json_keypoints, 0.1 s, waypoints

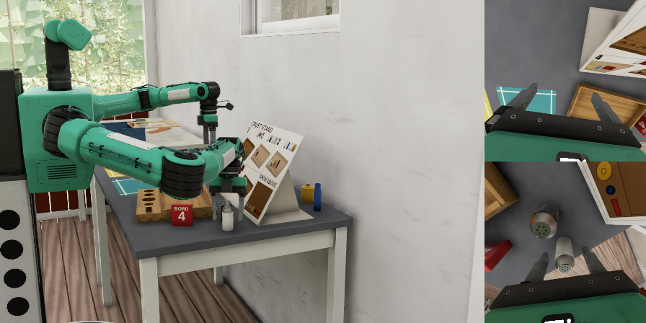R 525 -262 45, -8 -19 -98, 93 -38 0, 69. L 580 227 183, 0 0 -100, 0 -100 0, 110. Base. Camera 155 -1697 546, 27 94 -22, 96 -28 -1
{"right": {"points": [534.0, -238.1, 162.5, 483.7, -244.9, 45.0, 565.8, -278.1, 45.2]}, "left": {"points": [579.8, 226.7, 302.5, 579.6, 161.7, 182.5, 579.6, 291.7, 182.5]}, "base": [0.0, 0.0, 0.000]}

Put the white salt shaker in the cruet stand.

{"right": {"points": [533.9, -237.9, 163.1, 502.1, -252.2, 45.8, 547.1, -270.4, 45.8]}, "left": {"points": [579.8, 226.5, 302.6, 579.7, 161.4, 182.7, 579.8, 291.4, 182.6]}, "base": [0.6, -0.1, 0.000]}
